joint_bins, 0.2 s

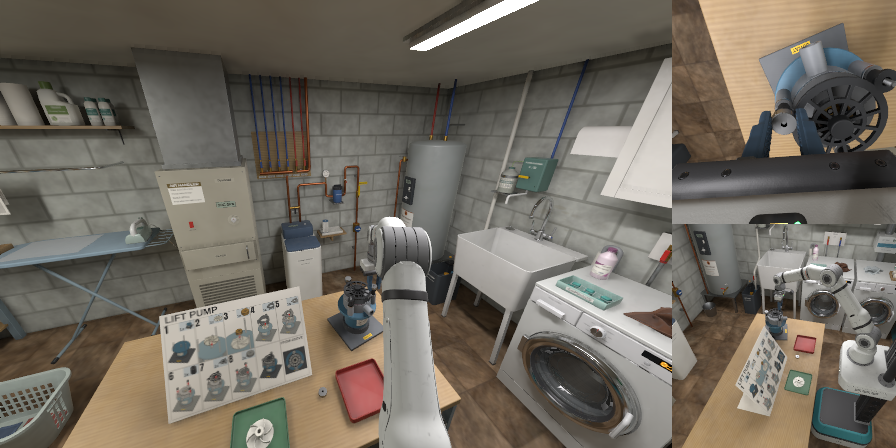R joints 23 40 76 0 63 159, 646 -248 209, 1 0 -100, 4 100 0, 26. Torso joints 592. Base. Camera 12 120 780, 87 -29 -39, -32 -95 0

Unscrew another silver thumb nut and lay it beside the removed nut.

128 128 127 128 129 44 0 128 128 128 128
